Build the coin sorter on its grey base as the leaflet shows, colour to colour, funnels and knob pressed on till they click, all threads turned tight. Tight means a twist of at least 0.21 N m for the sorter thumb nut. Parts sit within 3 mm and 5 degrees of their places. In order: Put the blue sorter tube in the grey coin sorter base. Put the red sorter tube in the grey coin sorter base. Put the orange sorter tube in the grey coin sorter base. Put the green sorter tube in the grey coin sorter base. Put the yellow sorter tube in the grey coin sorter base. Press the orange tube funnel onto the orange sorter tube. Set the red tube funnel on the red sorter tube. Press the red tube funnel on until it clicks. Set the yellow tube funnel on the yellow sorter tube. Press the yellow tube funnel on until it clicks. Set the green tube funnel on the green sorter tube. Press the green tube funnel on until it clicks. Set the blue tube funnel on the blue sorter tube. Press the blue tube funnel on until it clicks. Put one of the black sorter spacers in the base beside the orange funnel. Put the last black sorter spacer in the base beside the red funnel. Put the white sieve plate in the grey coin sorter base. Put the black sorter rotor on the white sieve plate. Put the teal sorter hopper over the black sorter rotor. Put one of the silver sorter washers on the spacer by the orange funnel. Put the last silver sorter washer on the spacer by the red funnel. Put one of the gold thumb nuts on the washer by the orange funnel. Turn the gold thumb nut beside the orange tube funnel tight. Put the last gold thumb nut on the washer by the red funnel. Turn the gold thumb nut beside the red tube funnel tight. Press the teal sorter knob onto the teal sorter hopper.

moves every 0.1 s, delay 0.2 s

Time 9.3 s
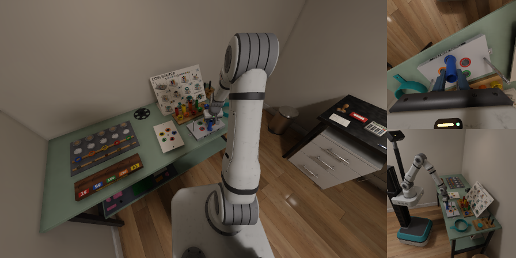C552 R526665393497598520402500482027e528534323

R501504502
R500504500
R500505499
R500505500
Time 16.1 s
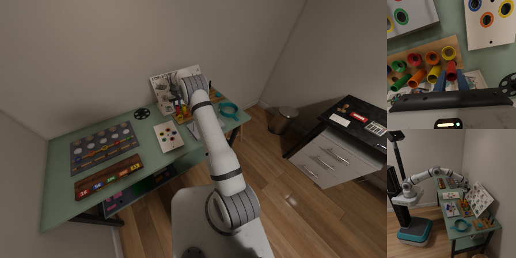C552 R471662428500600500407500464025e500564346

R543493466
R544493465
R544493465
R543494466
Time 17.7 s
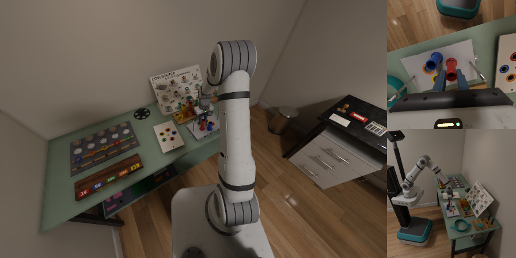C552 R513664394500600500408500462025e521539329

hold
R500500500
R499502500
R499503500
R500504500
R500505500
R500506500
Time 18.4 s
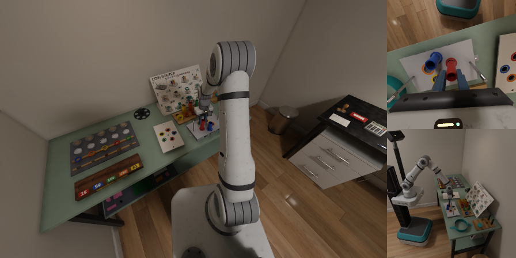C552 R513665394500600500408500462025e521540330

R500506500
R500505500
R500505500
R500505500
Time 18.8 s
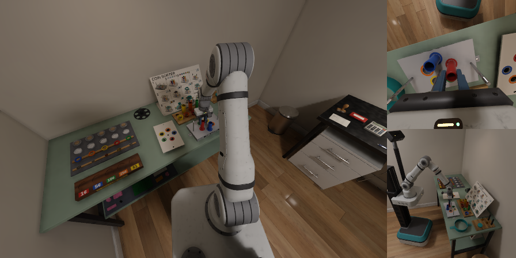C552 R513668394500600500408500462025e521541331

R500505500
R500505500
R500503500
R500501500
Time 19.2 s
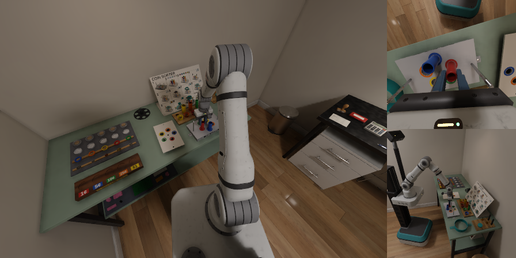C552 R513670394500600500408500462024e520542332

hold
hold
R500500500501500499517
hold
R500500500500500500500
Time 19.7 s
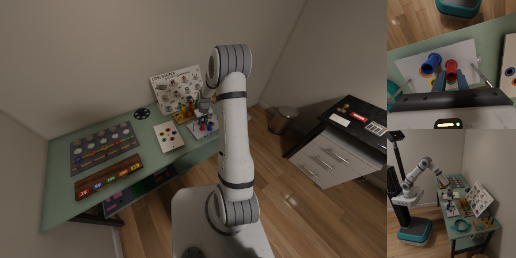C552 R513671395500600500407500462024e520543333

hold
hold
hold
R500497499
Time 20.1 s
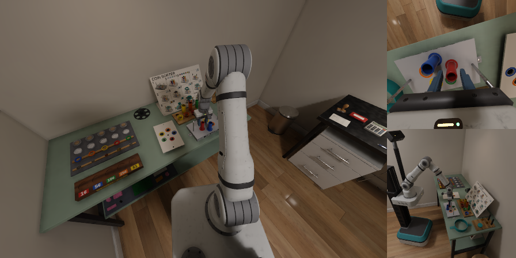C552 R513671395500600500407500462041e520543333

R500492499
R500486500
R500480500
R499473502
R498464504500499500500
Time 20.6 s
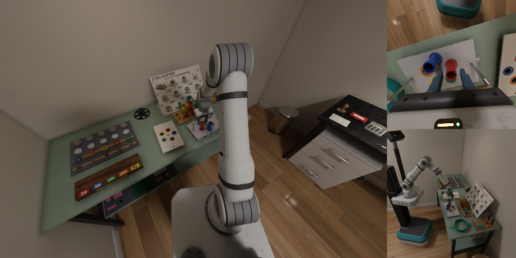C552 R513666394500600500407500462041e521540330

R494463513500498500500
R489469527
R484480540499499500500
R481491548499498500500
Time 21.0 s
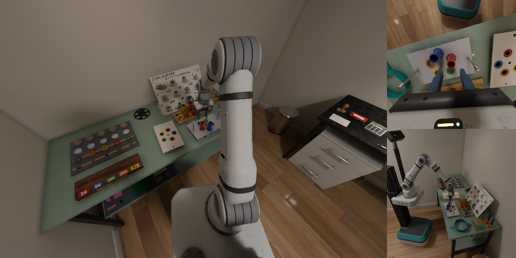C552 R511652399500600500408501460041e520537326

R480497550500498500500
R479499551
R479500551501498500500
R479502551
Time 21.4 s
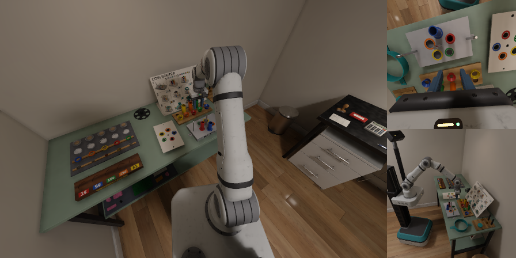C552 R505648416501600499409500459041e517545335

R480506549500498500500
R481513546
R485521536501499501500
R491526522501499501500
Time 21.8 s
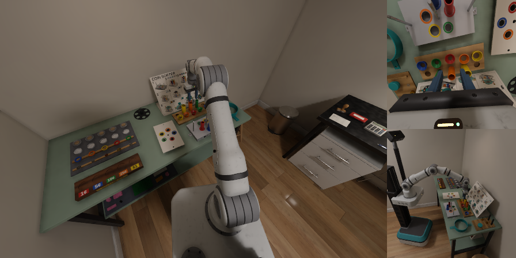C552 R495650440501600499410500456041e511573354

R496523510501499500500
R499517504
R500509501
hold
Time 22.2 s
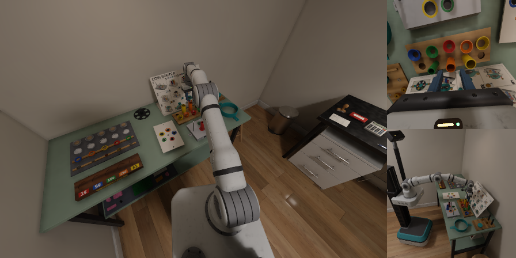C552 R491660448501600499411500455041e509587359

hold
R500500500
hold
hold
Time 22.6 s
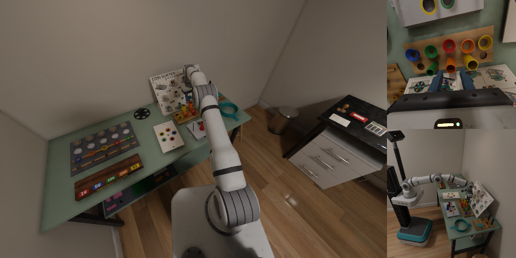C552 R491661448501600499411500455041e509586359

hold
R500503500
R501508500
R501515500
R502519501
R501518501
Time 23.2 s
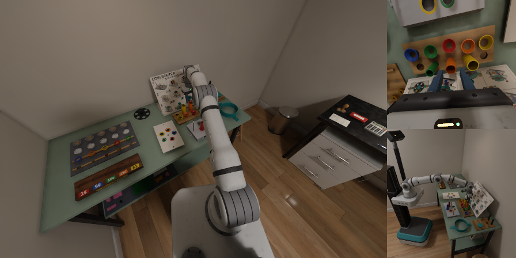C552 R492664448501600499411501455041e509588359

R500515500
R500511499
R500507500
hold
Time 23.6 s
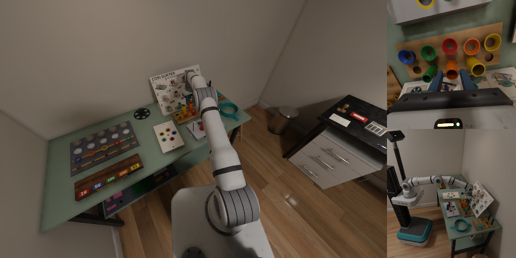C552 R492671449501600499411500455041e509591360

hold
hold
hold
R500500500500500500485
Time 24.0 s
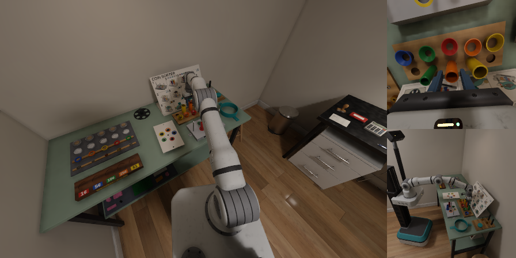C552 R492673449501600499411500455041e509592360

hold
hold
hold
hold
hold
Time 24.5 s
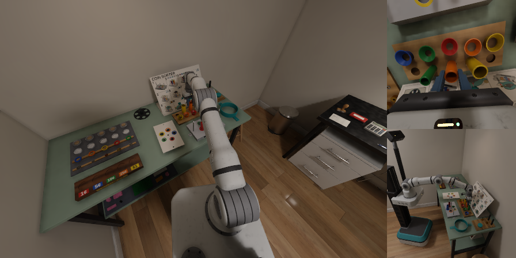C552 R492673449501600499411500455030e509592360

R500495499
R500489499500501500500
R501482498500502500500
R504478495500505500500
R514476486500509500500
R523475475500513500500
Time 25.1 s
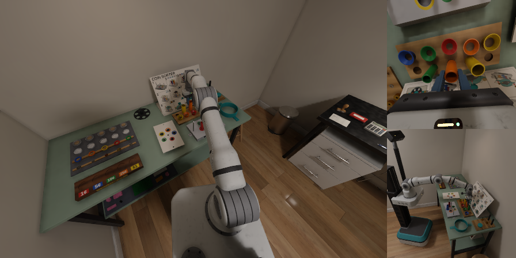C552 R492667448501600500410501457030e509587359

R531480466500516500500
R536487462499518500500
R538493460499518500500
R538494460499518500500
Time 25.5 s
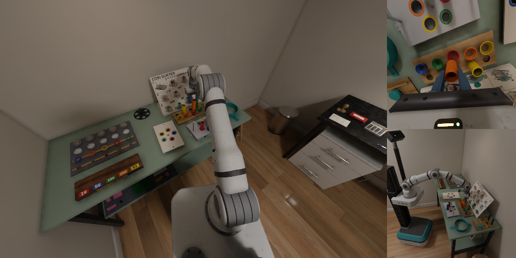C552 R503659437501600500403501477030e516564350

R537494459500518500500
R537495460500517500500
R536499462499516499500
R533504465499515499500
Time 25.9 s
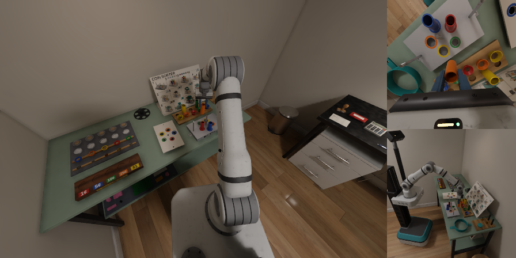C552 R519656420500600500400500503030e525548338

R524512475499513500500
R515518484499509500500
R506517494500505500500
R502512498
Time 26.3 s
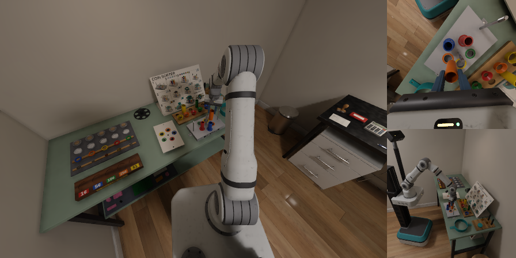C552 R530658408500600499402500522030e529543334

R500506499500501500500
hold
hold
hold
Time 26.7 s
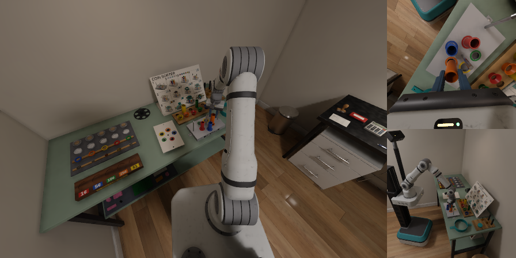C552 R532664406500600499404500527030e530545335

R500500500
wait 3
R500501500
R501503500500500499500
R501505500
R500505500
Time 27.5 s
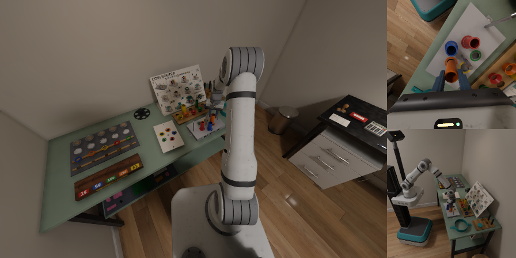C552 R532664406500600499404501527030e530545336

R500505500
R500505500
R500505499
R500505499
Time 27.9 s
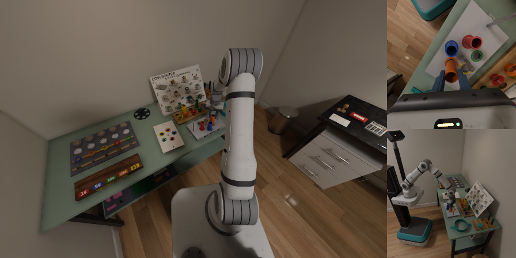C552 R532667406501600499404501527030e530546337

R500507500
R500506500
R500505500
R500504500
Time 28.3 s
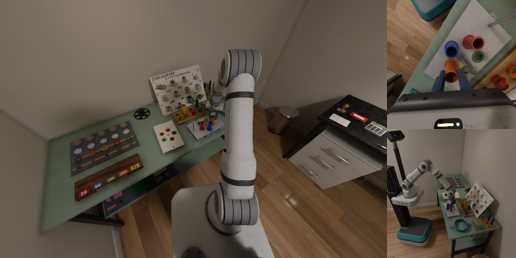C552 R532669406501600499404501527030e530547338

R500504500
hold
hold
R500500500500500500510
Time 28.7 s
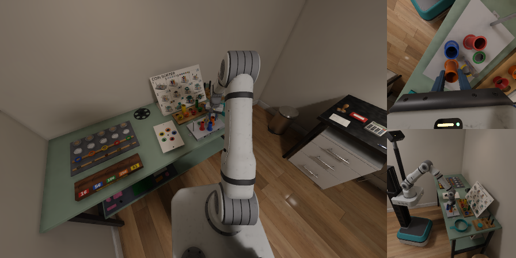C552 R532671406501600499404501527030e530548339

R500500500500500500507
hold
hold
R500499500
R500495500
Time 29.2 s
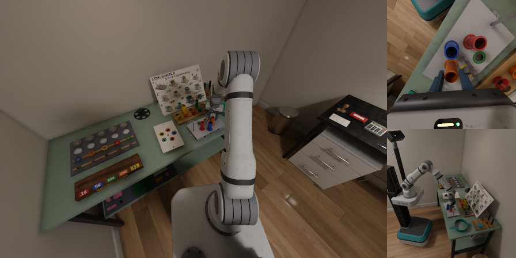C552 R532671406501600499404501527037e530548339

R500489500500499500500
R500483500
R499480503501498500500
R494479511501496499500
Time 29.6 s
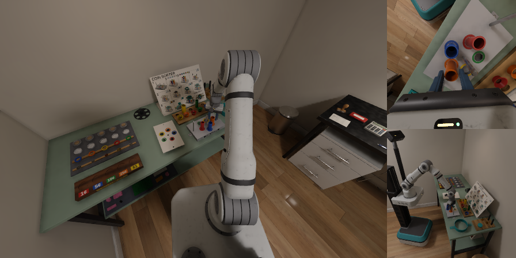C552 R532668406501600499404501526037e530546337

R488481522501494499500
R481488534502492500500
R477495541503490500500
R475500545503490500500
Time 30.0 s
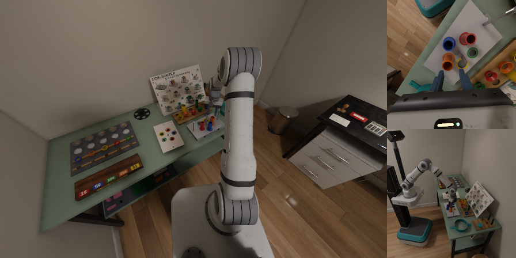C552 R529660411502600501402502521037e528545336

R475503546503490500500
R475504546503490500500
R475504545503489501500
R476503543503490501500
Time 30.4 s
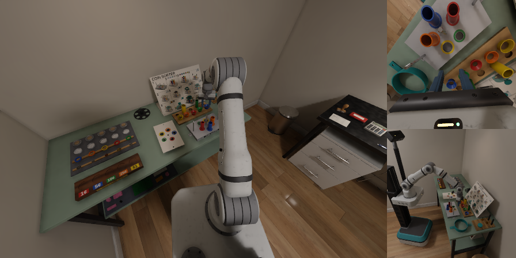C552 R518660432502600505400501505037e522560348

R478503540503491501500
R481502533503493500500
R486502525502495500500
R491500517501497500500
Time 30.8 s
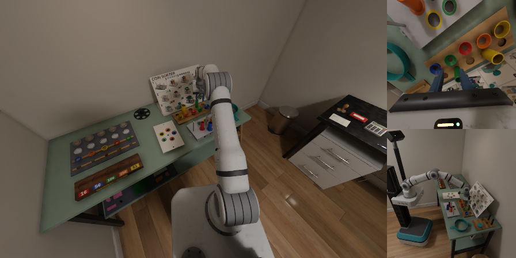C552 R509661448500600508400501492037e518573355

R495500510501498501500
hold
hold
hold
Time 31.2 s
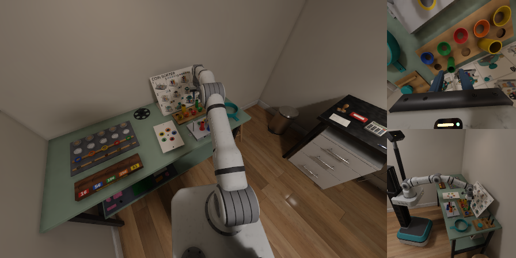C552 R505662456499600509401501487037e516585359

R500500500
hold
hold
R500503500
R501507501
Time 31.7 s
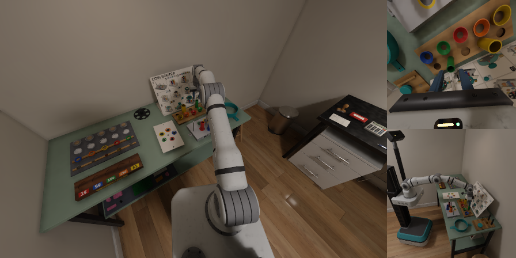C552 R505662456499599510401500486037e516585360

R501514502
R501519501
R501519500
R500515500
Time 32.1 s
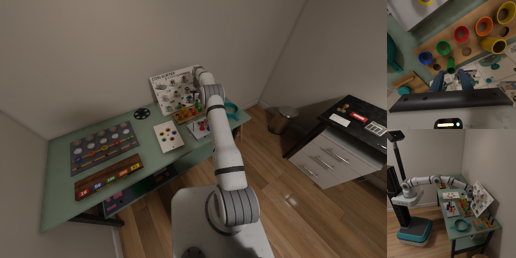C552 R505667457499600510401500486037e516588361

R500511500
R500508500
hold
hold
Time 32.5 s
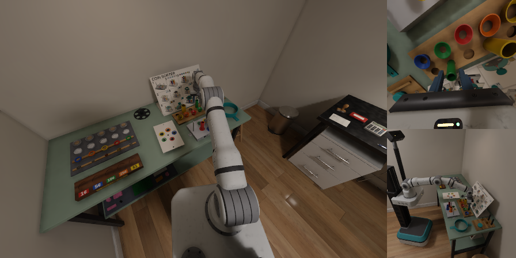C552 R505672457499600510401500486037e516591361

hold
hold
R500500499500500500482
hold
R500499500
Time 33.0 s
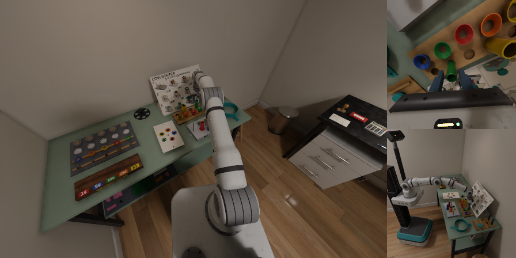C552 R505673457499599510401500486037e516591361

hold
hold
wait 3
R500495500
R500488499
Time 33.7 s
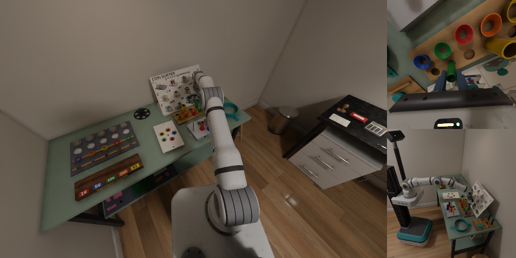C552 R505673457499599510401500486024e516591361

R500481497
R501477492500499500500
R502475478500497500500
R504475462500496500500
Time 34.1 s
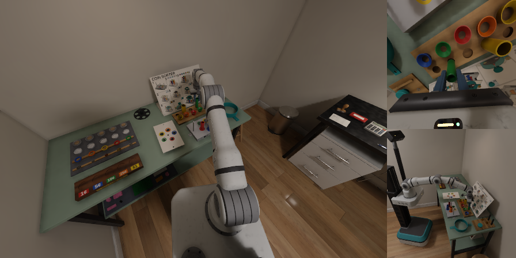C552 R505666455499599510401500486024e516585359

R505480450500496500500
R506487445499496500500
R506492444499495499500
R507494444499495499500
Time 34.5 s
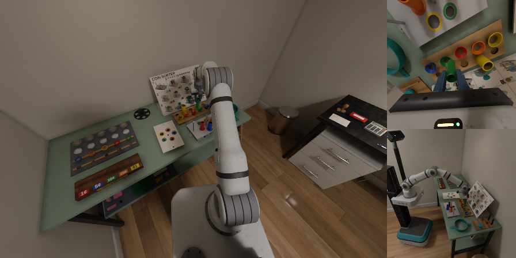C552 R507658440498599511402500481024e518565351

R506498445499495500500
R506503449499496500500
R504512462499497500500
R502518476499498500500
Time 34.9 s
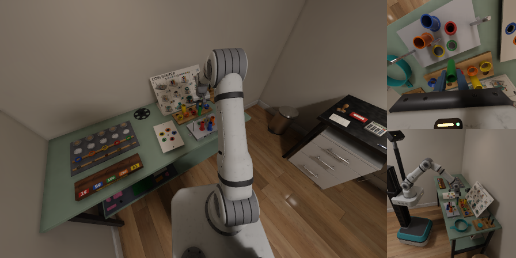C552 R509657414498599510404501473024e520543333

R501518489
R500512497
R500506500
R500503500
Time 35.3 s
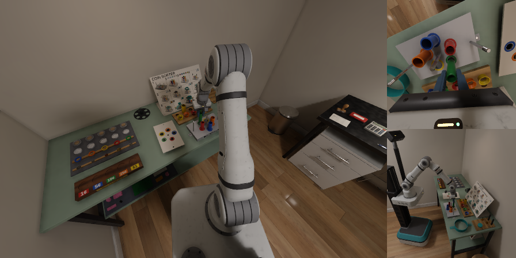C552 R510663407497600509404500471024e520542332

hold
hold
R500499500500499500500
hold
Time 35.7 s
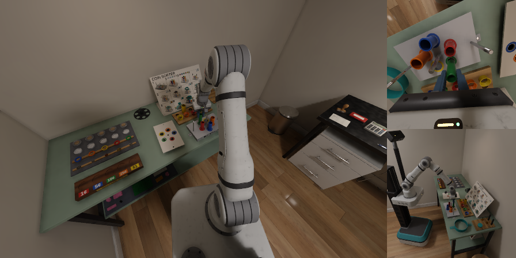C552 R510664407497600510404500471024e520543333

hold
R500500500
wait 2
R500500500
R500502500
R500504500
R500505500
